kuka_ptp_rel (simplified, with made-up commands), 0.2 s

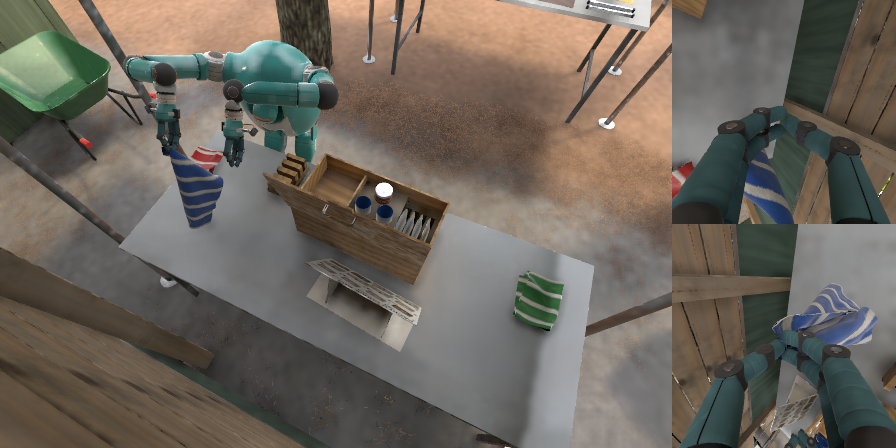R joints 130 66 -68 97 84 -91 -120, 586 -157 464, 62 0 -79, -79 0 -62, 0, tips 0 -7 146, 12 5 147, -12 4 147. L joints 136 57 -78 96 -95 86 69, 583 78 437, 61 -1 -79, 79 -1 61, 0, tips 0 9 143, 12 -5 147, -12 -6 147. Torso joints 423. Base. Camera 1249 650 1382, -47 -15 -87, -25 97 -3

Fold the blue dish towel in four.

R: PTP_REL {A1 0.10, A2 -0.01, A3 0.06, A4 0.03, A5 0.01, A6 -0.11, A7 0.04}
L: PTP_REL {A1 -0.15, A2 0.33, A3 0.25, A4 0.53, A5 -0.52, A6 -0.21, A7 0.32}
L: SET_thumb({thumb_x 0.0, thumb_y -9.5, thumb_z -4.3})
L: SET_index({index_x 0.0, index_y 7.3, index_z -4.0})
L: SET_middle({middle_x 0.0, middle_y 7.8, middle_z -4.3})
